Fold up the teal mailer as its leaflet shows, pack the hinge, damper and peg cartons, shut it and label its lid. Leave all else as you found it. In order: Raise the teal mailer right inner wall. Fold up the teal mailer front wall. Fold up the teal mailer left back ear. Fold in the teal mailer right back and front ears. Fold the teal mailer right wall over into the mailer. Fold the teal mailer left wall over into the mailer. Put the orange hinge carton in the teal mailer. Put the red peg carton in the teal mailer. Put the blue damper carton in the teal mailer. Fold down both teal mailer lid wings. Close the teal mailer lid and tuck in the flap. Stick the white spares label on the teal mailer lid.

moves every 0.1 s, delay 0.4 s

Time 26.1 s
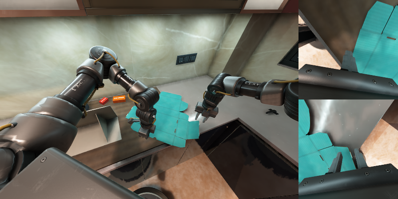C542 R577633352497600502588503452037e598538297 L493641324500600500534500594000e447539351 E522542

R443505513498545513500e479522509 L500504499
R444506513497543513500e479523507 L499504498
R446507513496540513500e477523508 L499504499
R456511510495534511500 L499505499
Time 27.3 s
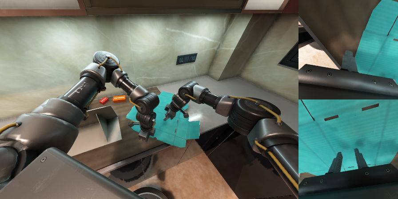C542 R524644363471594516465505407037e579563304 L493646323501600500535500594000e449544351 E522542

R500500500500500500464
hold
hold
hold
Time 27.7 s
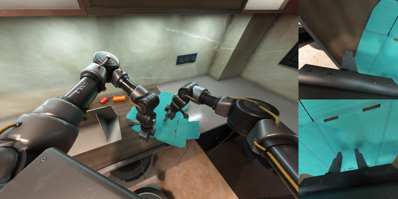C542 R524644363471594516465505407037e579564304 L493646323500600500535500594000e450544351 E522542

hold
hold
hold
hold
hold
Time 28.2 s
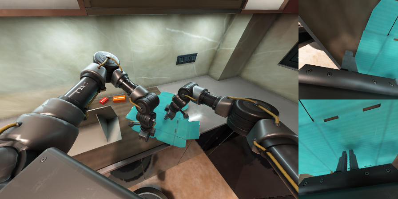C542 R524644363471594516465505407001e579564304 L493646323500600500535500594000e450544351 E522542

hold
R497503501 L497502501
R492510503 L492506504
R488516505 L488509507
R485519506 L487510508
R488515505 L491508508500499500500
R490515504501499501500 L497505510
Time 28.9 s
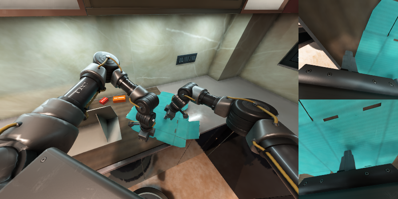C542 R523645363471594516465505407000e578564304 L492646324500600500535500594000e449544351 E522542

L501503514500500500500
R490515504 L502503517
L502502514
L501499511
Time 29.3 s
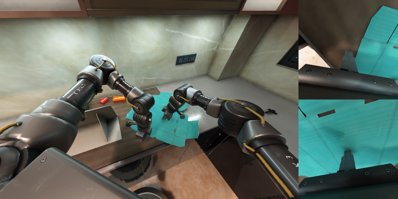C541 R521648366472595516464506407000e571567307 L488650327500600500534500594000e443548354 E522542

L500495507
R490515503 L501491507
L502488508
L503485509
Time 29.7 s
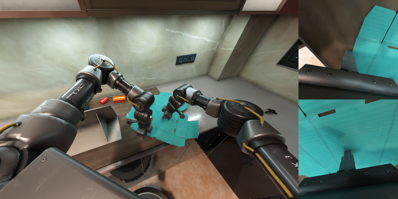C541 R521648366473595516465506407000e571567306 L489649331500600500535500594000e442547354 E522542

L504483512e499481498
L505482515
L503488510
L498500497
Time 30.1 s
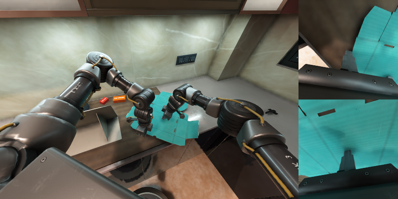C541 R521648366473595516465506407000e571566306 L489645331500600500535500594000e442545353 E522542

L494513487
L492523486
L495524494
L498519503
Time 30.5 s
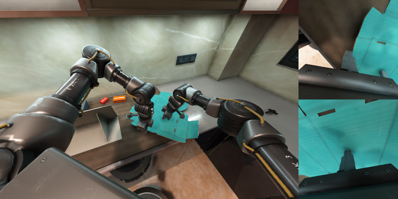C541 R520648366473595517465506407000e571566306 L490639333500600500534500594000e441539353 E522542

L501512510
L503506513
L503500513
L502495510
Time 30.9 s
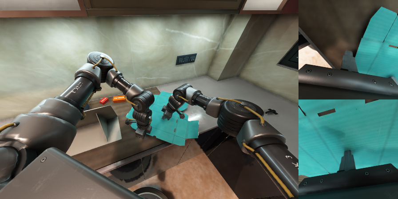C541 R520648366473595516465506407000e571566306 L488648328500600500535500594000e442546353 E522542

L501490509
L502487511
L503485514e497483499
L504485517e496483499
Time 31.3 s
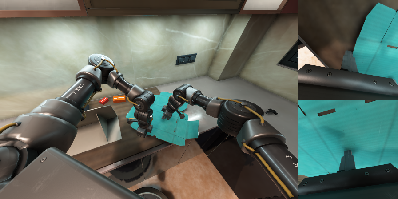C541 R520648366473595516465506407000e571566306 L489648331500600500535500594000e442547353 E522542

R491515502 L505486521500499498500e492485499
L506488525499499496500
L506490528498500494500
L505494530498500494500
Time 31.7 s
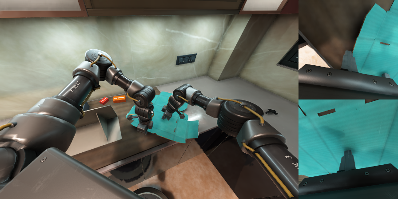C541 R520648366473595517465506407000e571567306 L490643334500600500535500594000e441543353 E522542

L504498530498499494500
L503502530498499494500
L502506529498499493500
L502510527498500493500
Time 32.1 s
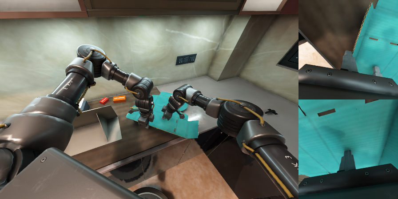C541 R520648367473595517465507407000e571567306 L493637341506600498535500594000e437538353 E522542

L501515525498500494500
L501519523498500495500
L501522519498499496500
L500524515e503513501
